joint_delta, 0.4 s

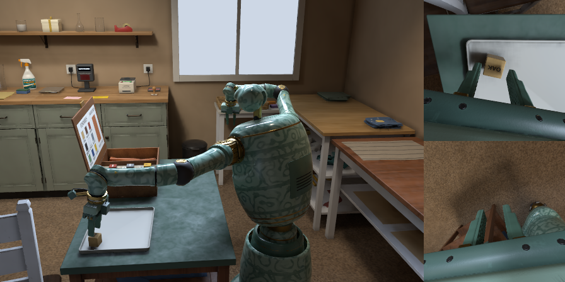R joints 144 44 -115 95 -111 111 -111, 584 -282 170, 9 -14 -99, -87 -50 -1, 30. L joints 94 108 -77 52 128 -100 13, 239 821 70, 13 10 -99, 61 -80 0, 44. Torso joints 143. Base. Camera -907 1364 834, 67 -67 -33, -70 -71 1

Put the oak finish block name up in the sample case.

L502502491507499509497500 B500500500
